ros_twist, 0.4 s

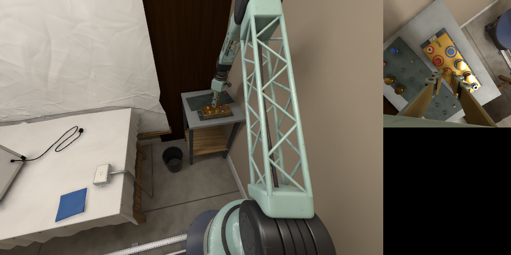R 902 -188 92, 2 2 -100, -73 69 0, 28. Camera 55 194 859, 63 -13 -77, -20 -98 0

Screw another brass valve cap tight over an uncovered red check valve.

twist: {linear: {x: -0.001, y: 0.000, z: 0.002}, angular: {x: 0.00, y: 0.00, z: 0.00}}
gripper: {position: 0.038}
